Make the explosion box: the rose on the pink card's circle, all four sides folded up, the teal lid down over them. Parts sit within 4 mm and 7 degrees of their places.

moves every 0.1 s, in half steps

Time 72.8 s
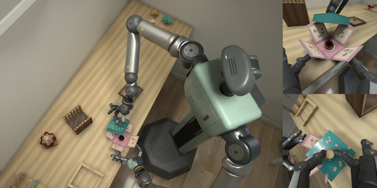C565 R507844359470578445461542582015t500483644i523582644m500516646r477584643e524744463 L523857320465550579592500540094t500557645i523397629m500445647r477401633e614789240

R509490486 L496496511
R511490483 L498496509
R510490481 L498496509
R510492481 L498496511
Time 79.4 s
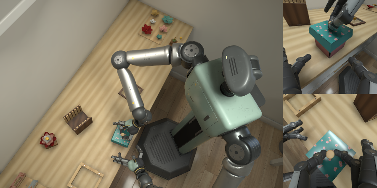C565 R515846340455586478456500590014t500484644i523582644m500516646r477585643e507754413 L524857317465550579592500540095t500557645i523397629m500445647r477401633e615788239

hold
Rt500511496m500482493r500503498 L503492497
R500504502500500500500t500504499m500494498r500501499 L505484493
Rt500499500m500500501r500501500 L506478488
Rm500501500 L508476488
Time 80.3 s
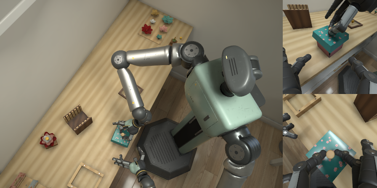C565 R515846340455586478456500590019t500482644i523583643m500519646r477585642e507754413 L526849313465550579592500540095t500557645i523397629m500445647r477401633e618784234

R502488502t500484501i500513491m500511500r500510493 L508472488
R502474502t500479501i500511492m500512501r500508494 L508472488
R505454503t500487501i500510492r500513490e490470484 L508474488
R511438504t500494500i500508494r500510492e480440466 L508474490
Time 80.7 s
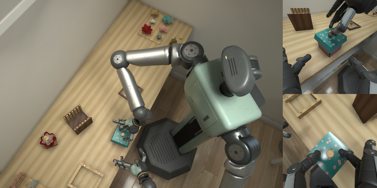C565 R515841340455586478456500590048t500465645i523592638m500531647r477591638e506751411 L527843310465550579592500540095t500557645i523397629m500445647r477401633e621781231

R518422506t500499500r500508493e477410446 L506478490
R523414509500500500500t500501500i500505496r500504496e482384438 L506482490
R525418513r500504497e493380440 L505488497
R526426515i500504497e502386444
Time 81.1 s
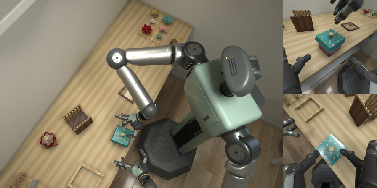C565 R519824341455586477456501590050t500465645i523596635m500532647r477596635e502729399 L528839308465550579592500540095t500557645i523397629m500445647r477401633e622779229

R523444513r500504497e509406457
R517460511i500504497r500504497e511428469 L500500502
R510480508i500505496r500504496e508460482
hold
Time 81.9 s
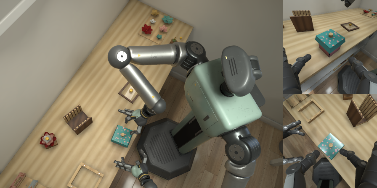C565 R523815343455586478456500590050t500465645i523603629m500532647r477600631e504713391 L528840308465550579592500540095t500557645i523397629m500445647r477401633e622779229

Rr500502498
hold
hold
hold
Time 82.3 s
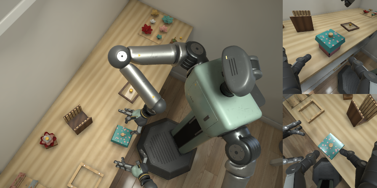C565 R523815343455586478456500590050t500465645i523603629m500532647r477602629e504713392 L528840308465550579592500540095t500557645i523397629m500445647r477401633e622779229

hold
hold
hold
hold
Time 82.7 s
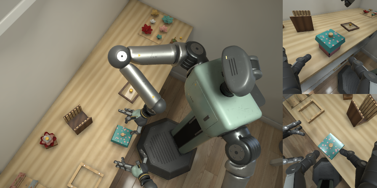C565 R523815343455586478456500590050t500465645i523603629m500532647r477603629e504713392 L528840308465550579592500540095t500557645i523397629m500445647r477401633e622779229

done
